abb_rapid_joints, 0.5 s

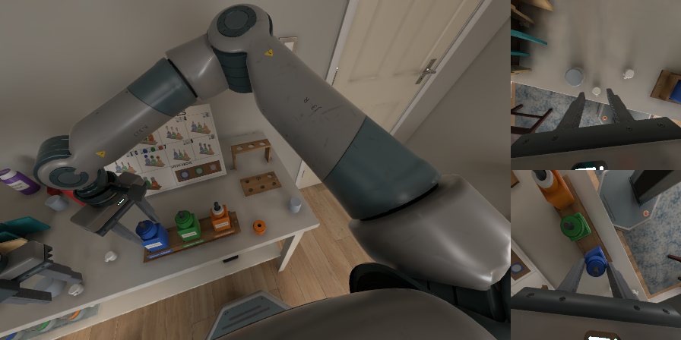R joints 111 -12 -107 98 -72 68 52, 435 197 925, 0 -1 -100, -79 61 0, 54. L joints 89 86 -99 139 -99 83 -104, 377 417 859, 0 0 -100, 39 -92 0, 52. Torso joints 658. Base. Camera 152 -22 1384, 64 -22 -74, -32 -95 1
T_ROB_R: MoveAbsJ [110.9,-12.3,-106.7,98.5,-72.5,67.6,51.8], vmax, fine, tool0;
T_ROB_R: g_MoveTo 53.7;
T_ROB_L: MoveAbsJ [88.5,86.1,-98.8,139.2,-98.7,82.7,-103.6], vmax, fine, tool0;
T_ROB_L: g_MoveTo 52.4;
Set_torso [658.1];
Set_base [0.0,0.0,0.0];

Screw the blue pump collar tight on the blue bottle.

T_ROB_R: MoveAbsJ [105.5,-11.0,-101.7,98.8,-77.8,74.1,-14.0], vmax, fine, tool0;
T_ROB_L: MoveAbsJ [88.6,86.1,-98.8,139.2,-98.6,82.8,-103.6], vmax, fine, tool0;
Set_base [0.1,0.0,0.0];
